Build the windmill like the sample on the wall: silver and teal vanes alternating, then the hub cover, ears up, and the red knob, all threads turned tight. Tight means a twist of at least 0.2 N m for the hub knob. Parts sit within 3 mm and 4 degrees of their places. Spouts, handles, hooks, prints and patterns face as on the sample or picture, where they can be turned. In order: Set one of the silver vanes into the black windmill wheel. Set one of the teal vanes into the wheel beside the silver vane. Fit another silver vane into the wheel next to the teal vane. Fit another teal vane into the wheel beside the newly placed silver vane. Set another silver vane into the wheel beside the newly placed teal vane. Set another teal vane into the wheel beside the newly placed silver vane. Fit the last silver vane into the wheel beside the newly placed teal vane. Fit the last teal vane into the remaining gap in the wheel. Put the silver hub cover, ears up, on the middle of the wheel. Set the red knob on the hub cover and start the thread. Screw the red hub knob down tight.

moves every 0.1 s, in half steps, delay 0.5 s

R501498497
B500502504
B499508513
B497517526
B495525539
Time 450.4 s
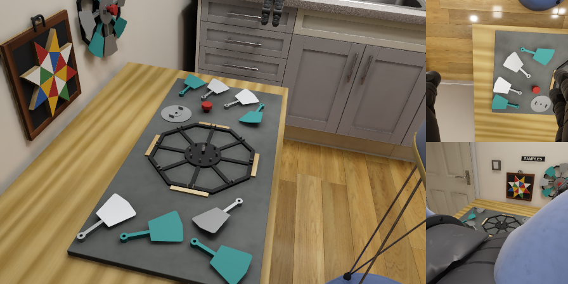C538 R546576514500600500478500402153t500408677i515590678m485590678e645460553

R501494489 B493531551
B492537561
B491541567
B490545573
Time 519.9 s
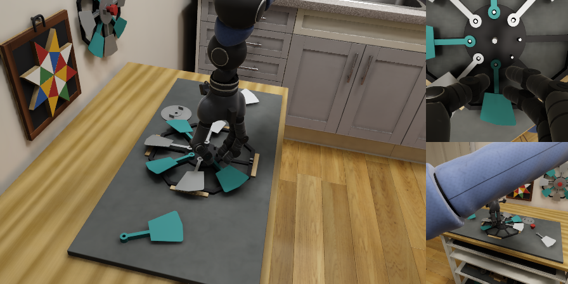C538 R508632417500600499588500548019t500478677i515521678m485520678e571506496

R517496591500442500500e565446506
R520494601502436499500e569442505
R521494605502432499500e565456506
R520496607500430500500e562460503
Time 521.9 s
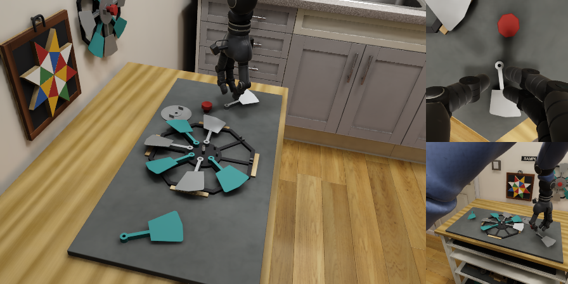C538 R520630488501600500450500586019t500478677i515520678m485520678e597462481

R502498499498500501500
R501496497
hold
hold
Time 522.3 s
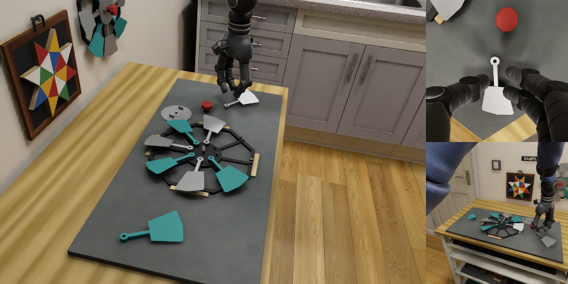C538 R520631490501600501444500583019t500478677i515520678m485520678e587455468

R503500497
R505504496
R505512496
R504518494
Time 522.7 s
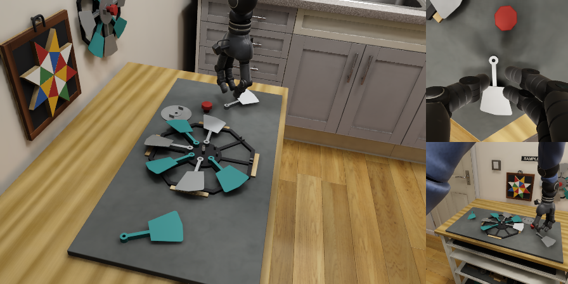C538 R520631490500600500444501583019t500478677i515520678m485520678e587455468

R504522494
R503522497
R504522499
R504520499
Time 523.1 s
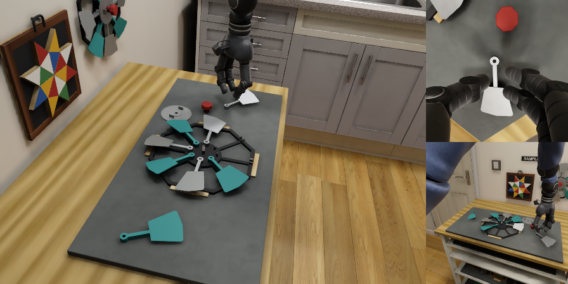C538 R520632490500600500444500583019t500478677i515520678m485520678e586456469

R504514499
R502506499
hold
hold
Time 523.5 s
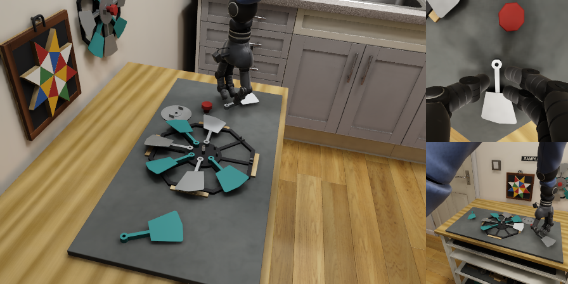C538 R521637489501600500444501583019t500478677i515520678m485520678e584459471

hold
Rt500506500i500494500m500495500
hold
Rt500506500i500494500m500495500
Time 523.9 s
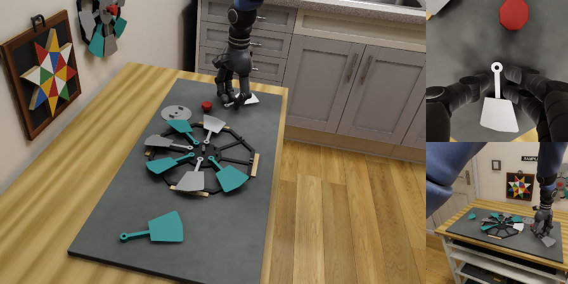C538 R521641489500600500444501583019t500478677i515520678m485520678e583461472

Rt500506500i500494500m500495500
Rt500506500i500494500m500495500
Rt500502499i500498499m500499499
Rt500507496i500495497m500495497
Rt500512494i500490495m500491496
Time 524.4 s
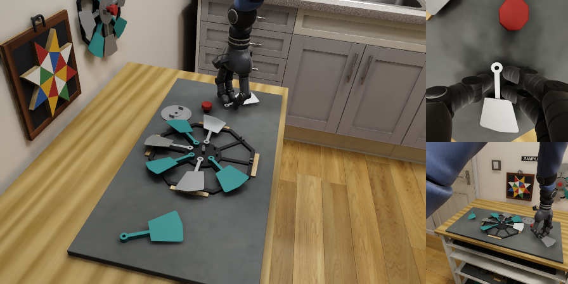C538 R521641489500600500444501583010t500484677i515515679m485516678e583461472

Rt500515493i500488495m500488496
hold
R502494499m500489496
R502490499
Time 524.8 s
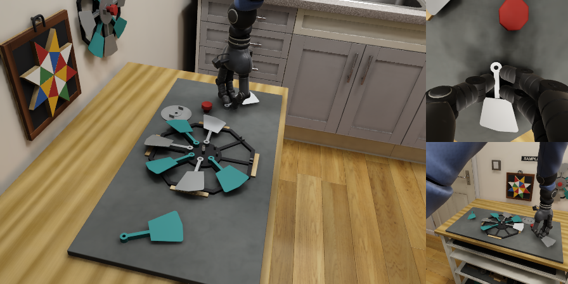C538 R521641489500600500444501583005t500486677i515512679m485514678e583461472

R502480499
R503468497
R503460497
R501458497
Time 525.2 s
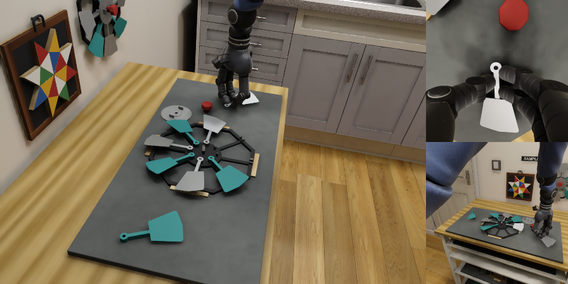C538 R521641489500600500444501583003t500487676i515512678m485513678e583461472

R499460492500502500500
R500464479500508500500
R498474461500516500500
R496484441500524500500
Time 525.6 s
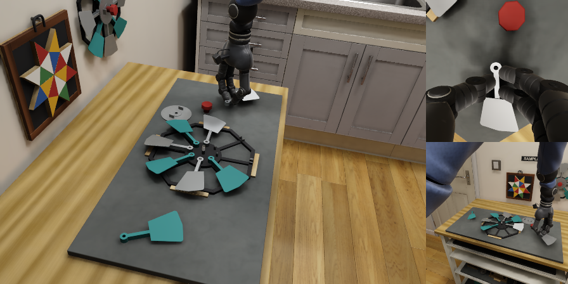C538 R521635489500600500444500583003t500487676i515512678m485513678e586457470

R494494422500530500500e502514520
R493498408500538500500e512532544
R493500399500540500500e514550563
R492500396500540500500e498546547
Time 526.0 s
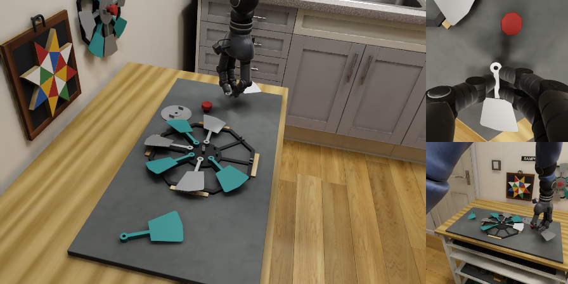C538 R520628485500600500450500586003t500487676i515512678m485513678e589453467

R490500398500540500500e475530519
R491502394500542500500e461524504
R492506396498542501500e454526500
R491510400498540501500
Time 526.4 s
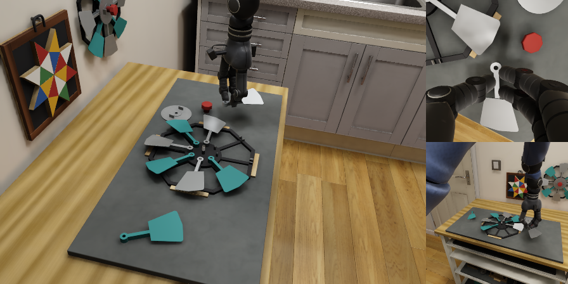C538 R518628466500600500474500597003t500487676i515512678m485513678e592457474

R493514412498536501500
R495516426498530501500
R497514446498522501500
R500514468498512501500
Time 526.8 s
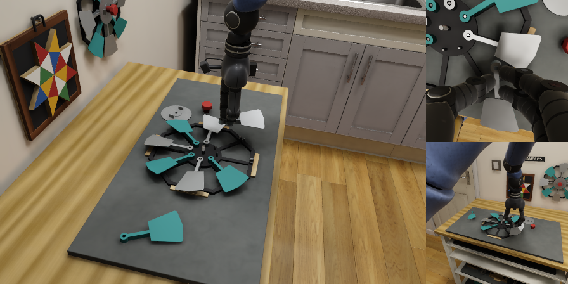C538 R516629444500600500505500600003t500487676i515512678m485513678e585462475

R501510485498506501500
R500504494
hold
R502498499
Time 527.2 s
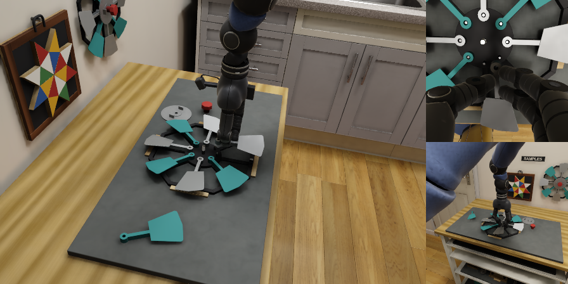C538 R514632428501600500527500596003t500487676i515512678m485513678e576467473

hold
hold
hold
hold
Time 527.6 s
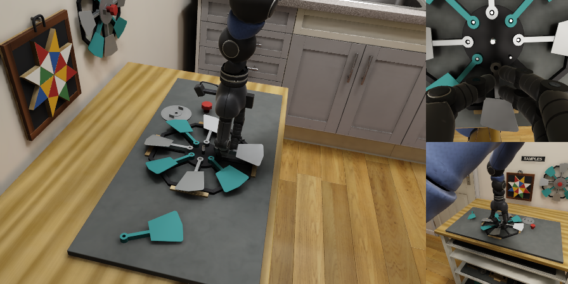C538 R514634426501600499530500596003t500487676i515512678m485513678e574469474

R503496497
R504498494
R504502494
R503506497
R504506499
R504506499
R504508499
R502508499
